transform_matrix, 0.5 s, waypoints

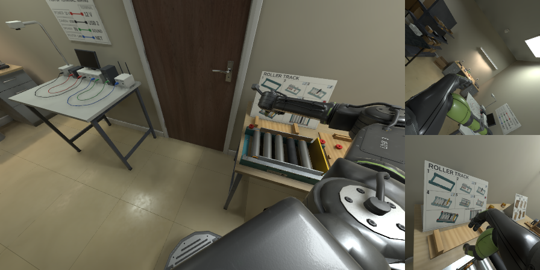R 461 -623 176, 27 -27 -93, -2 -96 27, 38, tips 15 20 124, 24 73 125, 6 73 126, -10 41 66, -21 40 59. L 382 340 622, 99 -15 3, -14 -99 -2, 96, tips 15 12 123, 21 -106 124, 4 -106 125, -13 -107 122, -28 -104 102. Base. Head -26 47. Camera 93 -35 624, 61 -30 -73, -43 -90 0
right matrix: 0.963 -0.023 0.268 0.461 0.051 -0.963 -0.265 -0.623 0.264 0.269 -0.926 0.176; gripper: 0.038; thumb: 0.015 0.020 0.124; index: 0.024 0.073 0.125; middle: 0.006 0.073 0.126; ring: -0.010 0.041 0.066; little: -0.021 0.040 0.059
left matrix: -0.031 -0.145 0.989 0.382 -0.017 -0.989 -0.146 0.340 0.999 -0.021 0.028 0.622; gripper: 0.096; thumb: 0.015 0.012 0.123; index: 0.021 -0.106 0.124; middle: 0.004 -0.106 0.125; ring: -0.013 -0.107 0.122; little: -0.028 -0.104 0.102
base: 0.000 0.000 0.000
head: -0.449 0.819

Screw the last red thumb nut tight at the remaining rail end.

right matrix: 0.963 -0.022 0.267 0.462 0.052 -0.962 -0.267 -0.620 0.263 0.272 -0.926 0.177; thumb: 0.015 0.020 0.125; index: 0.024 0.074 0.125
left matrix: -0.029 -0.145 0.989 0.385 -0.014 -0.989 -0.145 0.345 0.999 -0.018 0.027 0.620
base: -0.017 -0.017 -0.002
